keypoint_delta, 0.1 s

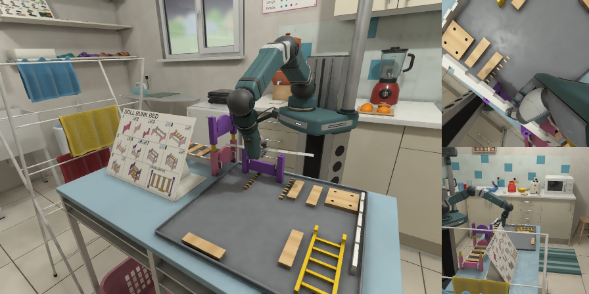R 139 314 740, 50 44 75, -24 90 -36, 0, tips 15 35 124, 17 53 126, 6 44 66. Base. Camera 462, -2 37 93, 100 4 0

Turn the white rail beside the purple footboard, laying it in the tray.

R495487488489535486486532482t501509497i502489496m500500500 B500500500
